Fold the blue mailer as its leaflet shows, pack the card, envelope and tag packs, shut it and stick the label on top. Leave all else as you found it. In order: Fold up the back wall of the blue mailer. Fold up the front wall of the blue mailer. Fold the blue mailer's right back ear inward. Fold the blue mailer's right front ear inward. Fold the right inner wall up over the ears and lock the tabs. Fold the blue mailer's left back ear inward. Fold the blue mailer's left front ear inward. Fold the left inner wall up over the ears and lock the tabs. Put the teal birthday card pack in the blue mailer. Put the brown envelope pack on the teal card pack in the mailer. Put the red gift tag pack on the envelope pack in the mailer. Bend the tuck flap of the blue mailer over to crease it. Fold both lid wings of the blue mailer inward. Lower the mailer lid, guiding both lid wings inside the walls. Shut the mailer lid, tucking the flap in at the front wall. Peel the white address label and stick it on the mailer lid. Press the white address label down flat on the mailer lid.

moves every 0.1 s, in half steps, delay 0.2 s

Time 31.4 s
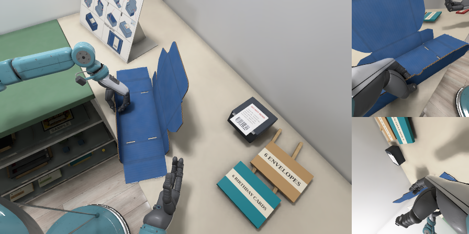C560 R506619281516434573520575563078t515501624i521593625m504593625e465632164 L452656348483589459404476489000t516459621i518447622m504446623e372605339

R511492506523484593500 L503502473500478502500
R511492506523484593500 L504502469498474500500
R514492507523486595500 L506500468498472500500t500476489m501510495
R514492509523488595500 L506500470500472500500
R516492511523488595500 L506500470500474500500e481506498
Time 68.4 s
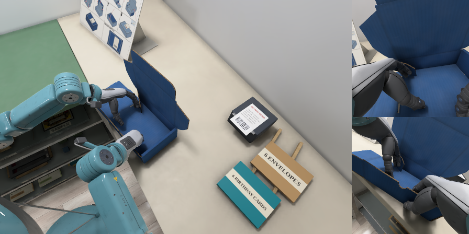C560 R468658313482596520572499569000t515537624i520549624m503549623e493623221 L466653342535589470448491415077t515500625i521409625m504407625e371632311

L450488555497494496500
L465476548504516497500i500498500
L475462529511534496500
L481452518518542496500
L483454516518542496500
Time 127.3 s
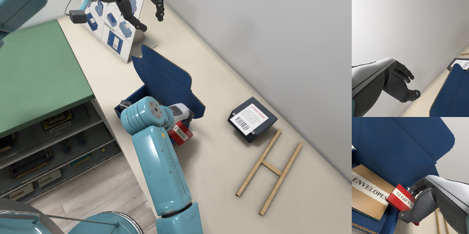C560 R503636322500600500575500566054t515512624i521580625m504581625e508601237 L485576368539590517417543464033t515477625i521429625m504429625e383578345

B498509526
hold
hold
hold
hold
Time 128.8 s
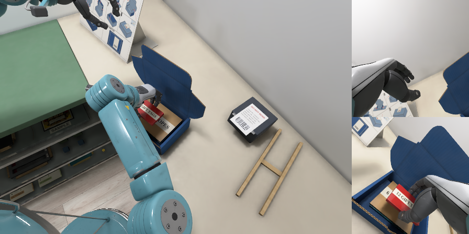C560 R483636336500600500566500575054t515512624i521580625m504581625e499601252 L459586380547588509436541435033t515477625i521429625m504429625e357584341

L498572513460476471500
L504568507460476471500
L507566503460474473500
L514560497462476473500
L519552492464478474500
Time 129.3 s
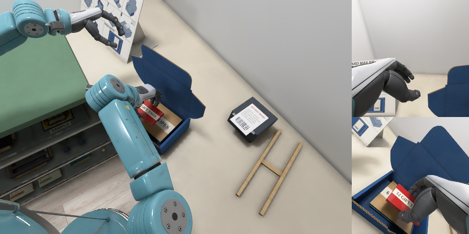C560 R483636336500600500566500575054t515512624i521580625m504581625e499601252 L460606383571570491465524409033t515477625i521429625m504429625e354600334

L522540487467480478500e518544478
L522528485472482481500e518536480
L514514489484488489500
hold
L502500500
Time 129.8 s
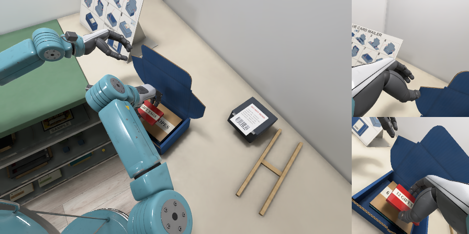C560 R483636336500600500566500575054t515512624i521580625m504581625e499601252 L465616381585552487484502401033t515477625i521429625m504429625e357609330

hold
R502502500
R504516501e506498499
R511530504500502500500e510494498
R513536505e512490498
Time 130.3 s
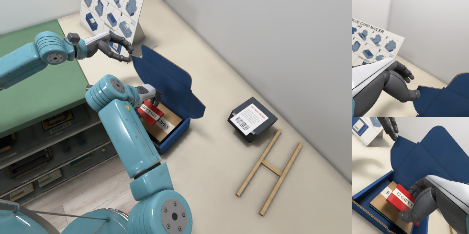C560 R483636336500600500566500575054t515512624i521580625m504581625e499601252 L466617380586550488486500401033t515477625i521429625m504429625e358610329

R513536504500502502500e512490498
R509538502t501508500m500497499e510492500
R504540501e506496501
R502540502e500502500
R500536500
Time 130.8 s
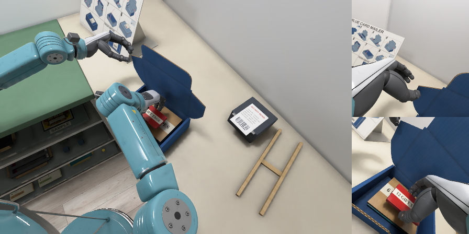C560 R485645337500600500567500575054t515512624i521580625m504581625e501599252 L466617380586550488486500401033t515477625i521429625m504429625e358610329

R500522498
R500508500
hold
hold
Rt501507500i499496500m500498500
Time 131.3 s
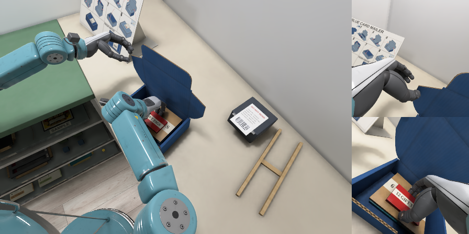C560 R486652337500600500567500575054t515512625i521580625m504580625e501600252 L466617380586550488486500401033t515477625i521429625m504429625e358611329

Rt500502500i500499500m500499500
Rt500499500i500501500m500501500
Rt500499500i500501500m500501500
Rt500498500i500502500m500502500
Rt500498500i500502500m500503500
Rt500495500i500506500m500506500
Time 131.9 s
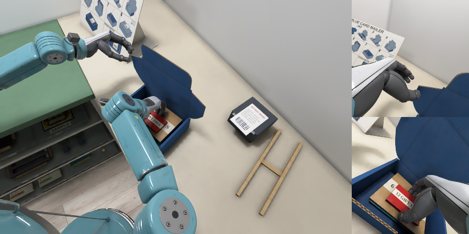C560 R486652337500600500567500575057t516510625i521581625m504582625e501600252 L466617380586550488486500401033t515477625i521429625m504429625e358611329

Rt500496500
hold
hold
hold
hold
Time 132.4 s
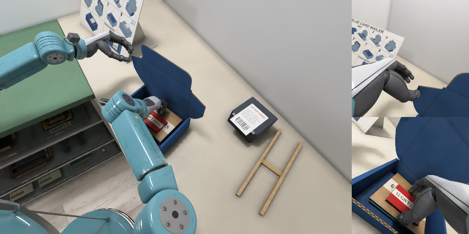C560 R486652337500600500567500575067t515505625i521587625m504588625e501600252 L466617380586550488486500401033t515477625i521429625m504429625e358611329

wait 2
R497468496
R492436491
R492420489
R494426491
R495454497
R498484498
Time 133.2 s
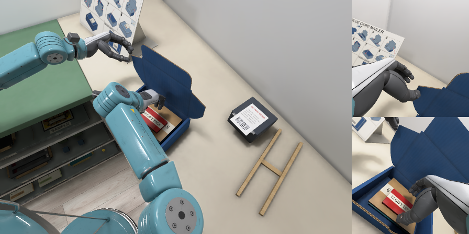C560 R484640336500600500567500575068t515505625i521587625m504588625e503597252 L466617380586550488486500401033t515477625i521429625m504429625e358611329

hold
hold
R501472504498500492500t500501499i500497500m500497500
R502440510499498484500t500507499i500491500m500492500e498446523
R502416510498496482500t500511500i500488500m500488500e505414527
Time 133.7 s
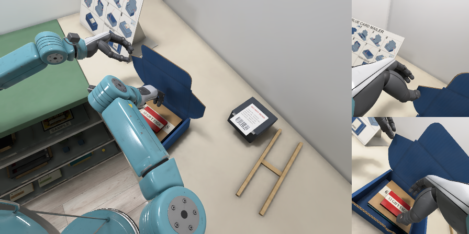C560 R484634335502600500567499575067t515506625i521587625m504587625e504594253 L466617380586550488486500401033t515477625i521429625m504429625e358611329

R504408507497498486500t499512500i500488500m500488500e509398523
R505400505500498492500t500511500i500488500m500488500e509392515
R509394504504500497500t500510500i500495500m500495500e511402504
R518394509507502505500t500508500i500495500m500495500e511426496
R530400516510502508500t500502500i500497500m500498500
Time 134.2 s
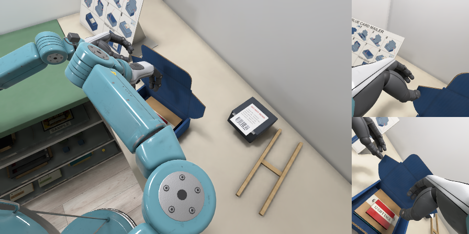C560 R486612337512599500565492576036t515520624i521570625m504571625e505574258 L466617380586550488486500401033t515477625i521429625m504429625e358610329

R545418530513502505500t501512497i500488498m500493499
R553440542516502501500t500500499i500499500m500499500
R553466549515500493500t500510498i500495499m500497499
R546484546514500489500t499496502i500505501m500502501
R528496529509500492500
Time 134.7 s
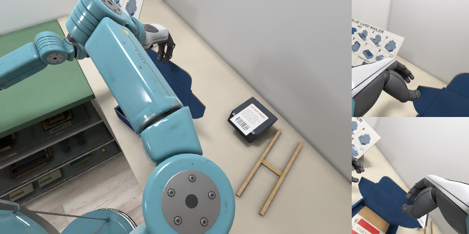C560 R496590345509599511566486574021t516529623i521563625m504566625e507560257 L466617380586550488486500401033t515477625i521429625m504429625e358610329

hold
Rt500498500
hold
R500506500t500505500i500497500m500496500
R497528496502500498500t500506500i500495500m500494500
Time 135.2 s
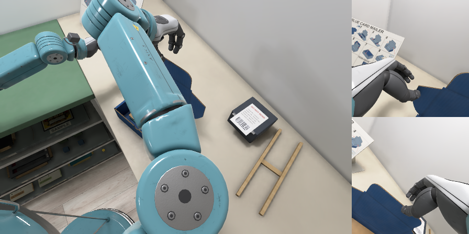C560 R501589350513598515565480573026t515526624i521567625m504567626e506560258 L466617380586550488486500401033t515477625i521429625m504429625e358610329

R495556493504500497500i500495500m500494500
R495576493504500497500t500505500i500494500m500494500e513536493
R497576496505500497500t500505500i500494500m500494500
R495550497511500492500t500505500i500494500m500494500
R495520495514500487500t500505500i500494500m500494500
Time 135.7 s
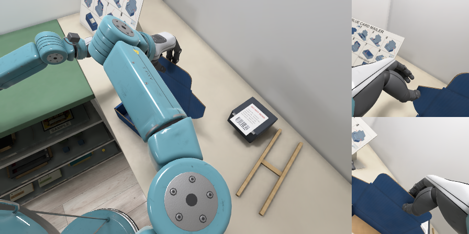C560 R500601349515597518565477572012t515533625i521560626m504560626e508566257 L466617380586550488486500401033t515477625i521429625m504429625e358610329

R495504493517500484500t500505500i500494500m500494499
R494502491519500482500t500505500i500495500m500495499
R495502493519500482500t501507498i500495498
R495504493519500482500t502520492i499488494m500494497
R489506486524502477500t504532483i498481489m501490494e504512497
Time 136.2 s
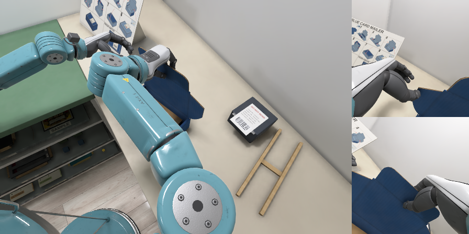C560 R499605348528591532560458568001t515538625i521553626m504553626e511571254 L466617380586550488486500401033t515477625i521429625m504429625e358610329

R482508479531502471500t504534482i498479489m501489493e502516498
R477510476535500469500e496522501
R477510478535500469500t504532483
R482510483535500469500
R487510488535500469500
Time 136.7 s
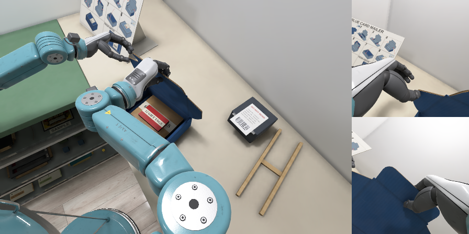C560 R496607344547571552548430553000t515540624i521552625m504552625e511575254 L466617380586550488486500401033t515477625i521429625m504429625e358611329

R492510491535500469500
R495510493535500469500e478548500
R495510495535498469500e477562496
R495512497535498469500e474568491
R497512496536500466500e469568490
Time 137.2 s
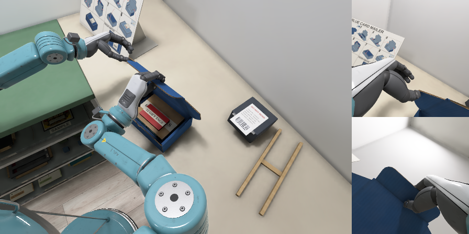C560 R494608342563533570522406524000t515540624i521552625m504552625e506588254 L466617380586550488486500401034t515478625i521429625m504429625e358610329

R498510498531500471500e469560490
R503502504507500495500e495538485
R508490509481498518500
R512484510467498529500
R513482512464500532500
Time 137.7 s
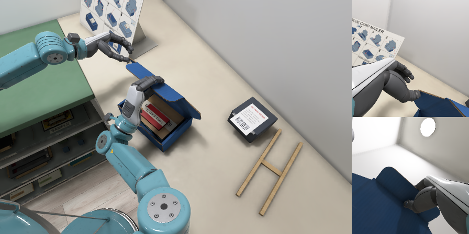C560 R494609343567514573510401510000t515541624i521552625m504553625e501600252 L466617380586550488486500401034t515478625i521429625m504429625e358611329

R513484514464500534500
R511484514464500534500
R513486514464500532500
R511486514467498529500e509470506
R506490509479498518500e505478505
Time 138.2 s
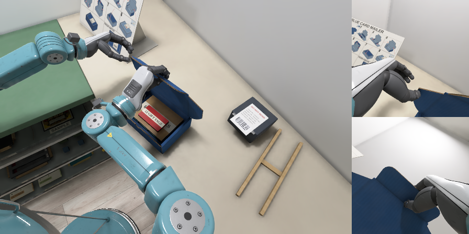C560 R497607346555557561538418542000t515541624i521552625m504553625e508595250 L466617380586550488486500401034t515478625i521429625m504429625e358611329

R502494502493500507500e502490502
hold
R500500500
Rt503524489i499484492m501491495
Rt501508497i499494498m500497499
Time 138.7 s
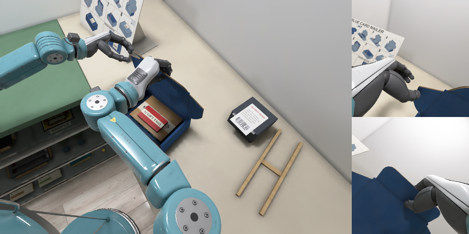C560 R498606347548570553547428552000t515541624i521552625m504553625e510590251 L466617380586550488486500401034t515478625i521429625m504429625e358611329

Rt500499500i502500500m500501500
Rt501499500i502501500
Rt501499500i501502500m500502500
Rt500499500i501503500m500503500
Rt500496500i501506500m500507500
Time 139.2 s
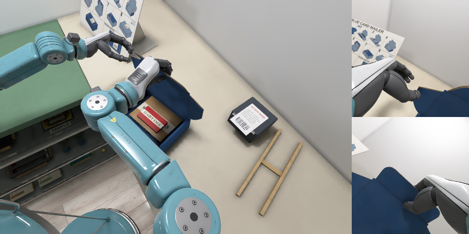C560 R498606347548570553547428552002t515537624i520554625m504554626e510591251 L466617380586550488486500401034t515478625i521429625m504429625e358611329

Rt500489500i501511500m500511500
Rt500486500i500514500m500514500
hold
hold
hold
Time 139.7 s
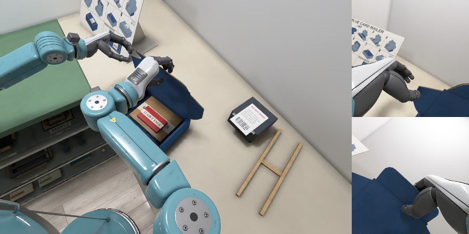C560 R498606347548570553547428552027t515526624i521567625m504568626e509591251 L466617380586550488486500401034t515478625i521429625m504429625e358611329

hold
hold
R498494498
R487470488496502503500
R477444476491502508500
R471430469490502510500
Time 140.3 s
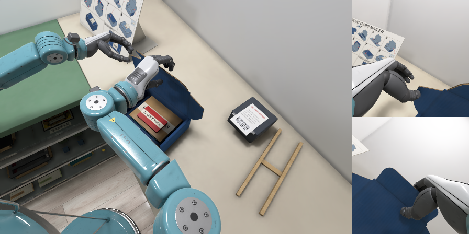C560 R497604346548570553548429552034t515522624i521571625m504571626e510590251 L466617380586550488486500401034t515478625i521429625m504429625e358611329

R475432468492504512500e500464512
R492452461500508520500
R513474451510510531500
R536490438520512541500
R553498430524514548500
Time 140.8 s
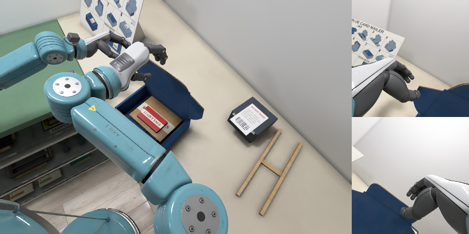C560 R492590337539578549558438552034t515522624i521571625m504571626e511584252 L466617380586550488486500401034t515478625i521429625m504429625e358611329

R572510431527516552500e551548420
R587522438529516553500e552552404
R598540450529512553500e543560389
R602558461531510551500e531562380
R593578477533506551500e515560383
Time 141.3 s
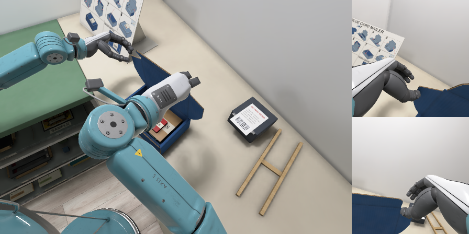C560 R511594320507575566589466529034t515522624i521571625m504571626e525599228 L466617380586550488486500401034t515478625i521429625m504429625e358611329

R580592490532504547500e500556396
R559592500529502541500
R538580507525500534500
R518550507516498519500
R507518503
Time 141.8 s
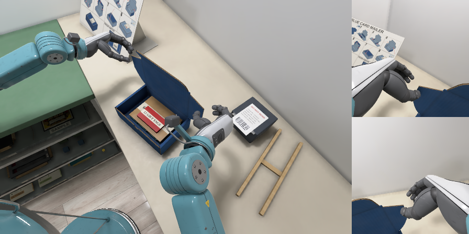C560 R529615318483553583598498522034t515522624i521571625m504571626e525613204 L466617380586550488486500401034t515478625i521429625m504429625e358610329

hold
hold
R493500507500504500500t501503500i500497500m500496500 L505500493500502500500t500496500i500502500m500502500
R486500513t501506500i500495500m500494500 L509500486t500494500i500504500m500505500
R483500518i500495500m500494500 L513500483t500494500i500504500
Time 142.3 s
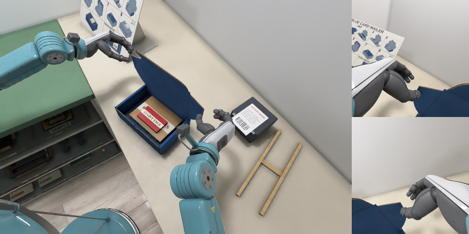C560 R530617318481550585598500522034t515522624i521571625m504571626e524614203 L466617380586550488486500401033t515477625i521429625m504429625e358610329

R481498518t500504500i500495500m500494500 L517500482t500495500i500504500m500505500
R481500518t500504500i500495500m500494500 L519500484t500495500i500504500m500505500
R481500518t500504500i500495500m500494500e494502522 L519500484t500496500i500504500m500505500
R484500520t500504500i500495500m500494500e494500522 L517500484t500495500i500504500m500505500
R483500518t500504500i500495500m500500499e492502520 L517500484t500495500i500504500m500505500
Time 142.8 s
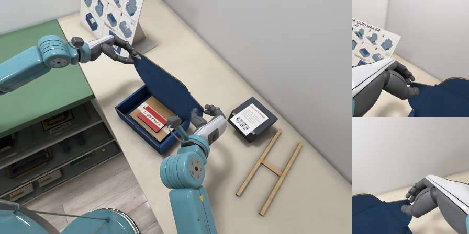C560 R525617323482550585598500520016t516530624i521562625m504561626e521616209 L471617375585550487485500401017t515468625i521436625m504437625e362613328

R490500510t499504500i500495500e493502514 L510500490t500495500i500504500m500505500
Rt499504500i500495500e497500505 Lt500495500i500505500m500505500
R500500500t500504500i500494500 Lt500501500i500505500m500500499
Rt500505500i500494500 Li500505500m500499499
Rt500505500 Li500505500
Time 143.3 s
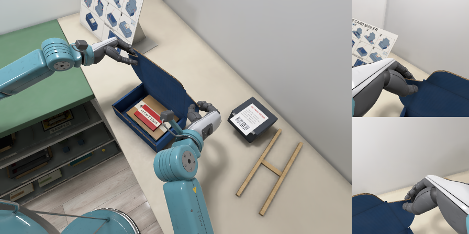C560 R523617326482550585598500520007t515536624i521555626m504561625e520616212 L473617373585550487485500401007t515464625i521443625m504442626e363614327

Rt500503499i500496498 Li500505500
Rt501508496i499492496m500498499 Lt500493498i500502499m500502500
Rt502514494i499490495m501496498 Lt501487496i500505497m501504499
R500500500500502500500t502515494i499490495m501495498 Lt501487496
Ri499491496m500497499 Li499505498
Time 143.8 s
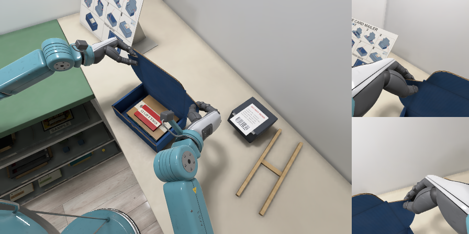C560 R522617326482550585598500521003t515538624i521552625m504560624e520616212 L473617373585550487485500401005t515464624i521448625m504441625e363614327

R502498500 Lt501489497m500504498
Lt501488496i499506497
R500498498498510500500 L498500498500490502500t502486495i500507497m500505498
R495500497496524499500 L496502493501476504500i500508497
R491500496494534499500 L496502491499466506500t502486495
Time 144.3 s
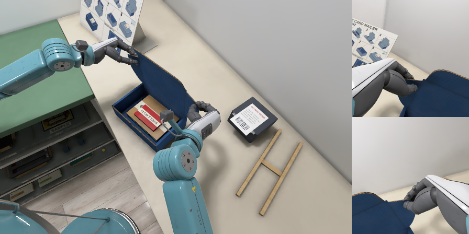C560 R523617326483550585598500519002t515539623i522551625m504559624e519617212 L473617373585551488486500401002t515462624i521448624m504442625e363614327

R489500496492538500500e467510549 L496502491500462508500
R482504493492538500500e465506552 L495504483500462508500
R473506489492538500500 L491506473500462508500
R460508485494532501500m500494498 L488508462499466506500
R451512487496524501500 L490512451499474504500m500507496e525524471
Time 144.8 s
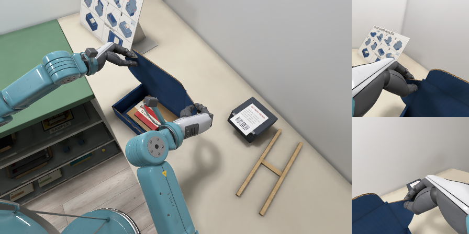C560 R520617324512556582599500485002t514539623i522552625m504561625e509620225 L471617370581556517520500402002t515461624i521448625m505441626e373623320

R445518493500516500500t503511496m501493497 L497520444500482500500e514524469
R443524499506510499500 L502526440501488496500
R447530498510506498500i498488496m500498499 L501536445500494492500
R455536491513504495500 L496548452502498489500t500490496m500508497
R462542485513500495500 L492558461504500487500
